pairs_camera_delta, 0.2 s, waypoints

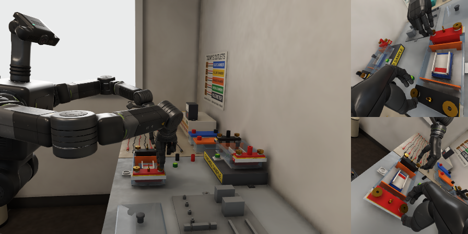R -51 164 941, -3 98 19, -9 -19 98, 33, tips 14 22 124, 23 70 125, 6 71 125, -10 40 66, -22 39 59. L -83 117 1181, -2 98 20, -80 -14 59, 33, tips 15 -23 124, 23 -71 125, 6 -71 125, -10 -40 66, -22 -40 59. Base. Camera 442, 3 -98 -19

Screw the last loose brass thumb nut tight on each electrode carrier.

R: position x=+0 y=+0 z=+2 rotation rx=+0.7 ry=-29.2 rz=-5.9 grip=+1 thumb thumb_x=+0 thumb_y=-1 thumb_z=+0 middle middle_x=+0 middle_y=+0 middle_z=+0 ring ring_x=+0 ring_y=+0 ring_z=+1 little little_x=+0 little_y=+0 little_z=+0 | L: position x=+0 y=+1 z=+0 rotation rx=+0.0 ry=+0.0 rz=+0.2 grip=+1 thumb thumb_x=+0 thumb_y=+0 thumb_z=+0 index index_x=+0 index_y=+0 index_z=+0 middle middle_x=+0 middle_y=+0 middle_z=+0 ring ring_x=+0 ring_y=+0 ring_z=+0 little little_x=+0 little_y=+0 little_z=+0 | base forward=+0 left=+0 turn_left=+0.0
